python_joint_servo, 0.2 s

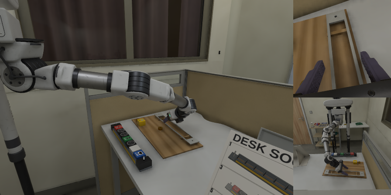R joints 29 85 -123 49 -14 56 -98, 902 83 48, 7 75 -66, 99 -10 -1, 70. Torso joints 673. Base. Camera 326 -648 480, 46 84 -29, 87 -49 -1
arm.servo_j([0.503, 1.483, -2.143, 0.854, -0.248, 0.981, -1.707])
arm.gripper.move(0.070)
torso.move(0.673)
base.move(0.000, 0.000, 0.000)

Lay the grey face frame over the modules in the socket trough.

arm.servo_j([0.531, 1.463, -2.139, 0.824, -0.260, 1.022, -1.737])
